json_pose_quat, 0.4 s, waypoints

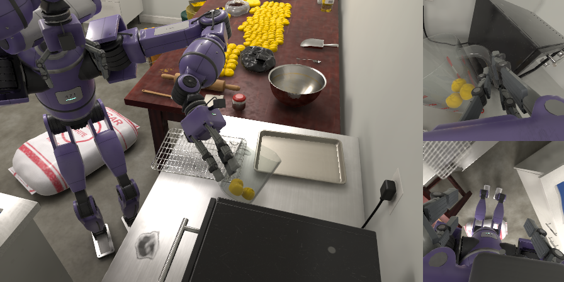R 337 29 334, 0 0 -100, 0 -100 0, 128. L 735 275 217, 92 -1 -40, 24 -79 56, 9. Camera 1201 -24 805, -65 36 -67, 49 87 -1
{"right": {"position": [0.337, 0.029, 0.334], "rotation": [0.000, -1.000, -0.001, 0.000], "gripper": 0.128}, "left": {"position": [0.735, 0.275, 0.217], "rotation": [0.179, 0.793, 0.267, 0.518], "gripper": 0.009}}

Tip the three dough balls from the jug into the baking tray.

{"right": {"position": [0.337, 0.029, 0.335], "rotation": [0.000, -1.000, 0.000, 0.000]}, "left": {"position": [0.709, 0.373, 0.223], "rotation": [0.279, 0.771, 0.287, 0.494], "gripper": 0.000}}
